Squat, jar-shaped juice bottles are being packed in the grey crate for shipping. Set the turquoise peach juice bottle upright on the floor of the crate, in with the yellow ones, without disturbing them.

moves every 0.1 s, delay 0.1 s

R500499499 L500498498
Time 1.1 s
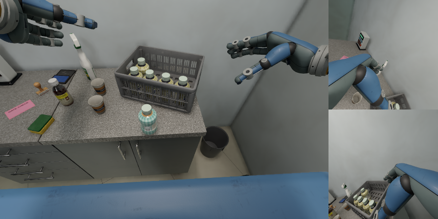C549 R570575381416553515509487599154t526483696i537667699m507668700r478668694e592455310 L423545385547551572588477458153t526517696i537333699m507332700r478331694e338479261

Ri499500500m500497500 L500498499
Ri496500500m500469498r500484502
Ri493500499m501430477r500434490
Ri491500499m503414440r502406454
R501498498m503439433r504421417
Rm503474452r504464426
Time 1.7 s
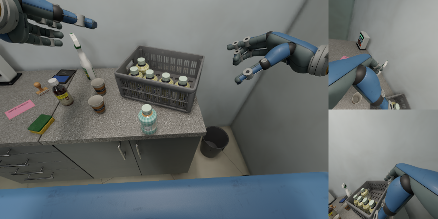C549 R570576381416553514509487599123t526483696i530667698m508596674r478601681e592455310 L423545386547551572588477458153t526517696i537333699m507332700r478331694e338479261

Rm501494481
Rm500498490
Rm500500493
R498499498t500505501i500487502
R492499496500499499500t500512502i500481502
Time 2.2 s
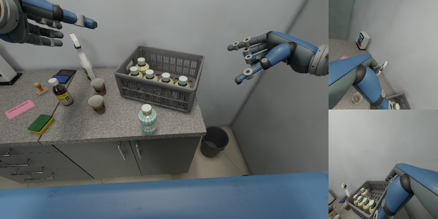C549 R570575381416553515509487599110t526482696i527667697m510570622r482565607e592455310 L423545386547551572588477458153t526517696i537333699m507332700r478331694e338479261

R482500493499498498500t500512501i500483501
R468501489499497496500t500513501i500487500
R454503486498495494500t500508500i500487500
R443505482498494493500t500508500i500487500
R438508480498493492500t500509499i500487500e444493496
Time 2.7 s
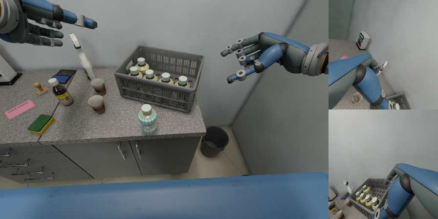C549 R561576378418556512506488599080t526500698i527641700m511570620r482565607e585452309 L423545386547551572588477459153t526517696i537333699m507332700r478331694e338478261

R436510479498493492500t500510500i500487500e441496496
R436514479497493492500t500511500i500489500e440499495
R437516479497493493500t500512500i500495500e441502494
R438518480497494493500t500511500i500497500e449502493
R439520480498494493500t500511500e466500492
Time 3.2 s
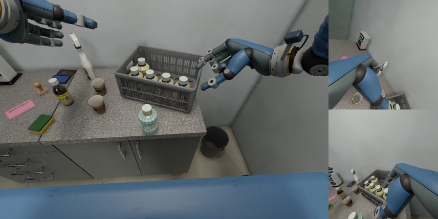C549 R535582370424566501495492600056t527515698i527623700m511570620r482565607e561450306 L423545386547551572588477459153t526517696i537333699m507332700r478331694e339478261

R439522480498493493500t500499500e484498493
R440524480498493493500t500505499i500492499m500500497r500500497e491500496
R442524481498494494500t500504500i499500500m501500500r500500499e499501501
R447522483498495494500m500500501e503503505
R455519485498495495500t500503500e500505507
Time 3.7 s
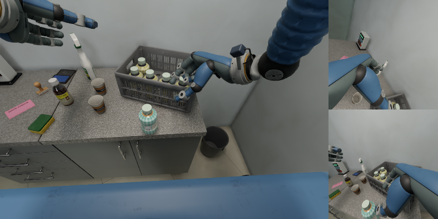C549 R510593362432573492485497599044t527525698i527618699m511570618r482565605e551449302 L424545386547551572588477459153t526517696i537333699m507332700r478331694e339478261

R466515489499496496500i500501500e502505509
R477510492r500500501e506506510
Re508504509 L502498498
R496501497
R501499499
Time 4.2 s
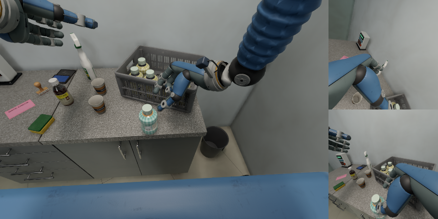C549 R496600357437577487480500598042t527528698i527622700m511570620r482564607e553450304 L424545386547551572588477458153t526517696i537333699m507332700r478331694e339478261

R501498499500500500500
hold
hold
R497503499t500503500i500499500
R493509499t500505500i500498500
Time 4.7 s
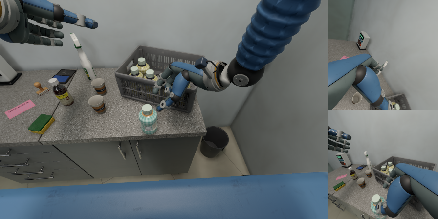C549 R495600357437577487480500598042t527528698i527622700m511570620r482565607e553450304 L424545386547551572588477458153t526517696i537333699m507332700r478331694e339478261

R486518498t500509499i501493499m500500497r500500497e488518519
R481524497t500503500i500499500m500500499r499500500e494523526
R479527496t500498500i500499500m500500501e494526528
R480525496500500501500m500500502e496525526
R484519496e498521521
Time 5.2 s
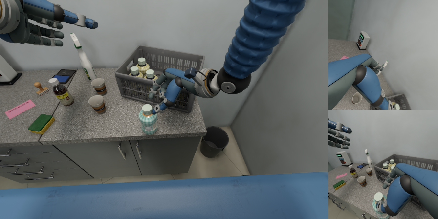C549 R489608357437577487480500598035t527533697i527619699m511570619r481564606e550456311 L424545386547551572588477459153t526517696i537333699m507332700r478331694e339478261

R488513496r501500500e501516517
R494507497e502510511
Re502506507
hold
hold
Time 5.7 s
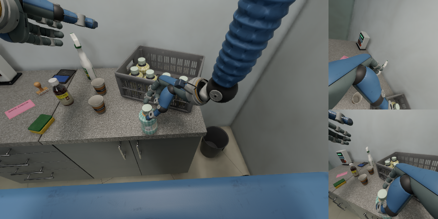C549 R484614356437576487480500598038t527531698i527619699m511570620r482565607e550462317 L424545385547551572588477458153t526517696i537333699m507332700r478331694e339478261

hold
hold
hold
R502497498
hold
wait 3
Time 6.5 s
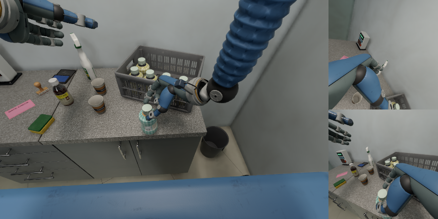C549 R484613356437576487480500598038t527531698i527619699m511570620r482565607e550462317 L424545386548551572588477458153t526517696i537333699m507332700r478331694e339478261

Rt500506500i500496500
hold
Rt500506500
Rt500505500i500496500
Rt499505500
Ri500496500
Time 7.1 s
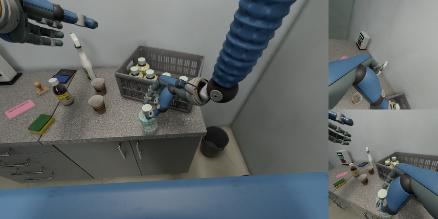C549 R484613355437576487480500598029t527538698i527615700m511570620r482565607e550462317 L424545386548551572588477458153t526517696i537333699m507332700r478331694e339478261

Rt500503500i500496500
Rt500503500i500496500
Ri500496500
Rt500498500i500496500
Ri500496500
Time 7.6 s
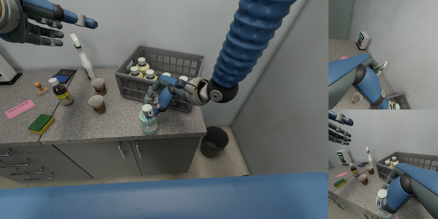C549 R484613355437576487480500598022t526542698i528610700m511570620r482565607e550462317 L424545386548551572588477458153t526517696i537333699m507332700r478331694e339478261

Rt500499500i499500500
Rt501509498i501492498m500500498r500500498
Rt501518496i502484496m500499495r500500495
Rt502524494i503478494m500499495
Rt502522495m500499495r500500495
R502495499m500500495r500500495
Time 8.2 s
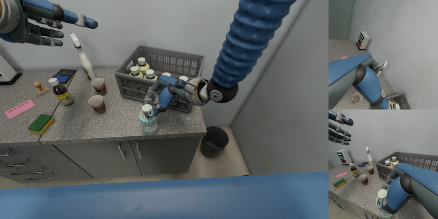C549 R484613355437576487480500598018t526544697i528606699m511569615r482565602e550462317 L424545386548551572588477458153t526517696i537333699m507332700r478331694e339478261

R502489499m500500495
R501479499m500500495r500501496
R501468499m500500495r500501496
R502454499
R502444499500502500500m500500495r499501496e521461457
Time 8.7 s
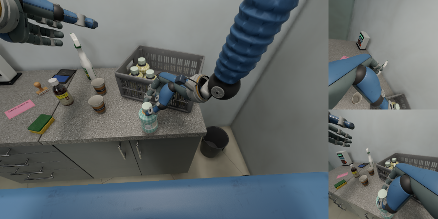C549 R484609355437576487480500598018t526544697i528606699m511569608r482566596e552458313 L424545385548551572588477458153t526517696i537333699m507332700r478331694e339478261

R502435500500504500500
R502430502500507500500m500501497r500502497
R503429507500510500500m500502498r500502498
R506432517501513500500
R509439529501515501500
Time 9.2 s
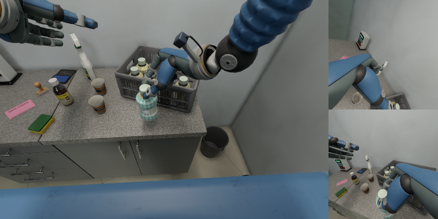C549 R485584357437577492488501599018t526544697i528606699m511570602r481568591e561440289 L424545385548551572588477458153t526517696i537333699m507332700r478331694e339478261

R513450542501518501500
R516463552500520501500e481496481
R518476559500521501500e464503493
R518486562501522500500e452509502
R519493564502522500500e444515508
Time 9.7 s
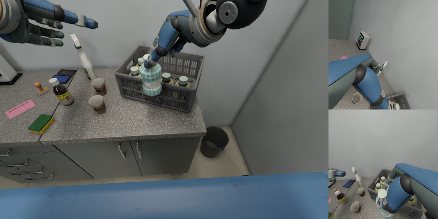C549 R490565375436577508513501599019t526544697i528606699m511571602r481568590e559433274 L424545386547551572588477458153t526517696i537333699m507332700r478331694e339478262

R519496564502522500500e439519512
R519497564502522500500e438523515
R519497565502521499500
R519498565502519499500
R518499564502517499500
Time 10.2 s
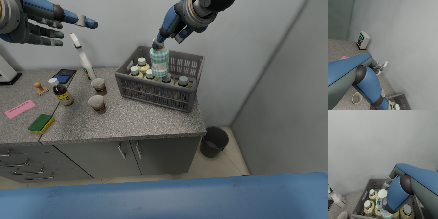C549 R498564404441577526542502591019t526544697i528606699m511571602r481568590e541439278 L424545386547551572588477459153t526517696i537333699m507332700r478331694e339478261

R518500561502514499500
R517502555503511499500t504521495m500501500r500501500
R515504546503508499500
R512506535
R509508524
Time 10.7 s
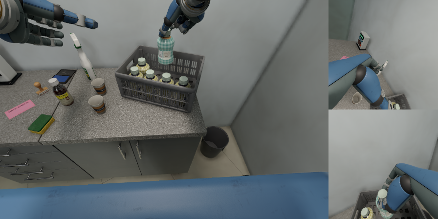C549 R504565429447577535557502582019t526544697i528606699m511572601r481569590e532448290 L424545385547551572588477459153t526517696i537333699m507332700r478331694e340478261

R506508514
hold
hold
R502499500
hold
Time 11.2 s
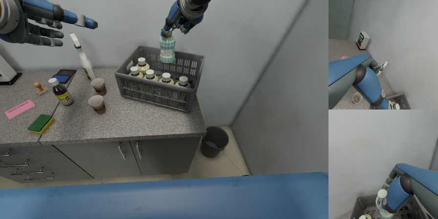C549 R506568436448577538559500581019t526544697i528606699m511572601r481569590e530452295 L424545385547551572588477458153t526517696i537333699m507332700r478331694e339478261

hold
hold
hold
hold
R501502498
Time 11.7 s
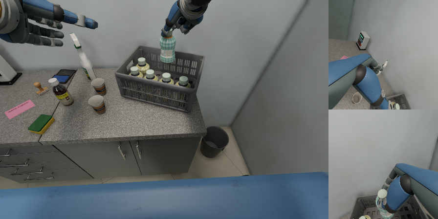C549 R506568436449577538559500580019t526544697i528606699m511572601r481569590e529453296 L424545385548551572588477458153t526517696i537333699m507332700r478331694e339478261

R501509498
R502520498
R502530498
R502540498
R501546498e490529529
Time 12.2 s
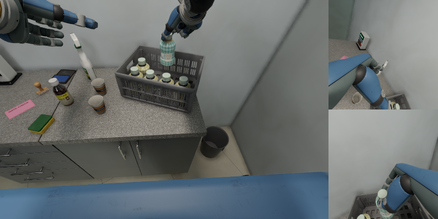C549 R507574436449577538559500581019t527544697i528606699m511572601r481569590e528456298 L424545385547551572588477458153t526517696i537333699m507332700r478331694e339478261

R501551498e494532532
R502552498e496533533
R503551498e496534532
R502548498e499533531
R502540498e503529528
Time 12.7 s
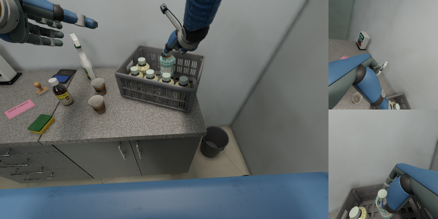C549 R506596436448577538559500581019t527544697i528606699m511572601r481569590e526467309 L424545385547551572588477458153t526517696i537333699m507332700r478331694e339478261

R502532498e506524525
R502521498e506518519
R502514498e505514515
Re503510510
hold
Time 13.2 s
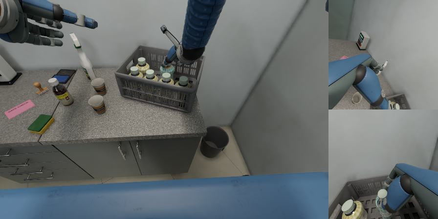C549 R506610436448577538559500581019t527544697i528606699m511572601r481569590e528474318 L424545385547551572588477458153t526517696i537333699m507332700r478331694e339478260

hold
hold
R501497499500500500500
hold
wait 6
Rt501521495i503481495
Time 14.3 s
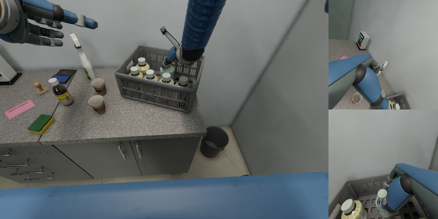C549 R506610436449577538559500580019t527544697i528606699m511572601r481569590e529474319 L424545385547551572588477458153t526517696i537333699m507332700r478331694e339478261

R501498499t500510498i501491498
Rt500499500i500501500
Rt501498500i500501500
Rt501497500i500502500
Rt501497500i500503500
Rt500491500i499508500m500499505r500498505
R502499498t499492500m500499509r500496510
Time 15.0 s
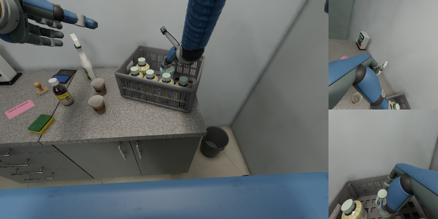C549 R506610436449577539559499580024t528541698i528610699m511572601r481569590e529474319 L424545385547551572588477458153t526517696i537333699m507332700r478331694e339478261

Rm500500509r500496511
Rm499500510r500499509
Rm499499508r500499506
R502496498t500495500i500505500m500500503r500500504
R505491496t500499500i500501500m500500503e510497503
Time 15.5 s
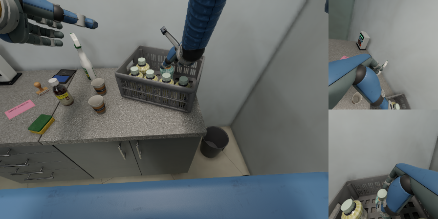C549 R507611436449577539559499580035t527533698i527617700m511570615r481565604e529474319 L424545385548551572588477458153t526517696i537333699m507332700r478331694e339478261

R509482493t500491500i500508500m500500503r500500501e522487501
R513471490t500491500i500508500m500500503e533478498
R517460487m500500502e540469491
R521449485e538463482
R522445483e533462475
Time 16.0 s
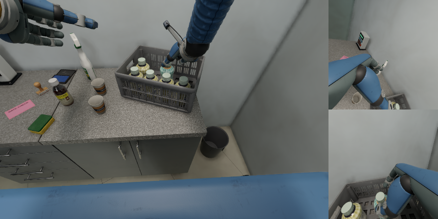C549 R510603434449577539560499580050t527523698i527627700m511570619r481565606e537467316 L424545385548551572588477458153t526517696i537333699m507332700r478331694e339478261

R521445483499499501500
R518454485
R515464489
R510477493
R506488496
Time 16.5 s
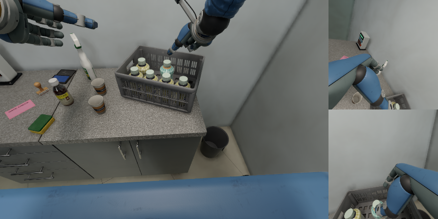C549 R518583428449576539560499580051t527522698i527628700m511570620r481565606e548452305 L424545385548551572588477458153t526517696i537333699m507332700r478331694e339478261

hold
hold
hold
hold
hold
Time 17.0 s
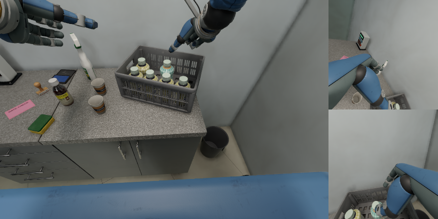C549 R519580427448577538559500580051t527522698i527628700m511570620r481565606e550450302 L424545385548551572588477458153t526517696i537333699m507332700r478331694e339478261

hold
hold
hold
hold
hold
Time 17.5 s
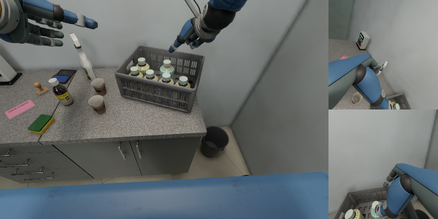C549 R519580427448577538559500580051t527522698i527628700m511570620r481565606e550450303 L424545385548551572588477458153t526517696i537333699m507332700r478331694e339478261

hold
hold
hold
hold
hold
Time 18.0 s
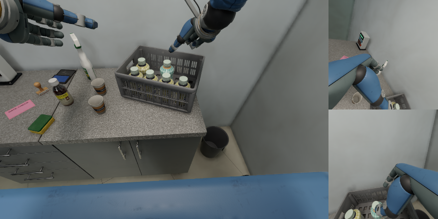C549 R519580427448577538559500580051t527522698i527628700m511570620r481565606e550450303 L424545385548551572588477458153t526517696i537333699m507332700r478331694e339478261

done
